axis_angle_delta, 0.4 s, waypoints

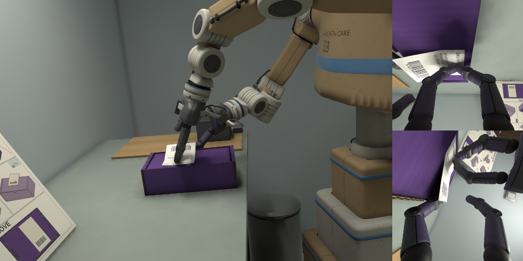R 517 -13 110, 90 39 -20, 7 33 94, 43, tips 0 -35 146, 0 24 146. L 535 70 79, 38 -7 -92, 16 99 -1, 0, tips 0 5 142, 0 -6 144. Base. Camera 546 909 344, -7 -97 -24, -99 10 -11

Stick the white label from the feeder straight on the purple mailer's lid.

right position: -0.2 -2.3 0.0; rotation: -0.24 -0.41 -0.88 0.5; gripper: 3.7; thumb: 0.0 0.8 0.0; index: 0.0 0.1 0.0
left position: -0.1 0.3 -0.8; rotation: 0.73 0.63 0.28 0.7; thumb: 0.0 -0.5 -0.2; index: 0.0 1.4 -0.6
base: 0.0 0.0 0.0
